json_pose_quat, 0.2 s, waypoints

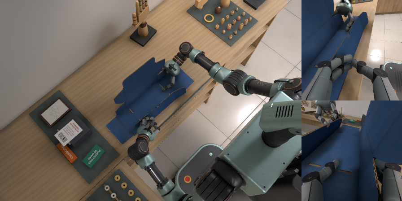R 591 -44 23, -1 91 -41, 97 11 22, 59, tips 0 -38 146, 12 38 147, -12 38 146. L 464 130 44, 35 -71 -61, -94 -27 -22, 0, tips 0 7 142, 12 -7 144, -12 -6 143. Base. Camera 158 432 1402, 27 -26 -93, -71 -71 -1
{"right": {"position": [0.591, -0.044, 0.023], "rotation": [0.336, -0.514, -0.665, -0.425], "gripper": 0.059, "thumb": [0.000, -0.038, 0.146], "index": [0.012, 0.038, 0.147], "middle": [-0.012, 0.038, 0.146]}, "left": {"position": [0.464, 0.130, 0.044], "rotation": [0.180, 0.687, -0.576, 0.406], "gripper": 0.000, "thumb": [0.000, 0.007, 0.142], "index": [0.012, -0.007, 0.144], "middle": [-0.012, -0.006, 0.143]}, "base": [0.000, 0.000, 0.000]}

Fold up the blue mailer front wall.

{"right": {"position": [0.588, -0.043, 0.007], "rotation": [0.321, -0.513, -0.671, -0.428], "gripper": 0.066, "thumb": [0.000, -0.047, 0.146], "index": [0.012, 0.031, 0.146], "middle": [-0.012, 0.038, 0.147]}, "left": {"position": [0.467, 0.136, 0.043], "rotation": [0.176, 0.687, -0.582, 0.398], "gripper": 0.007, "thumb": [0.000, 0.015, 0.145], "index": [0.012, -0.014, 0.146], "middle": [-0.012, -0.014, 0.146]}, "base": [0.000, 0.000, -0.001]}
